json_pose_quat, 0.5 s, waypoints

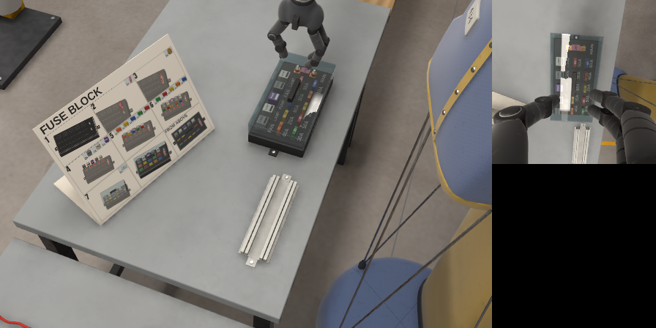R 438 -350 224, -1 2 -100, -97 26 1, 50, tips 0 -37 176, 15 35 178, -15 36 178. Base. Camera 462 738 1251, 6 -58 -81, -99 -10 0
{"arm": {"position": [0.438, -0.350, 0.224], "rotation": [0.001, -0.608, 0.794, 0.009], "gripper": 0.050, "thumb": [0.000, -0.037, 0.176], "index": [0.015, 0.035, 0.178], "middle": [-0.015, 0.036, 0.178]}, "base": [0.000, 0.000, 0.000]}

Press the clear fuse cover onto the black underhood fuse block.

{"done": true}
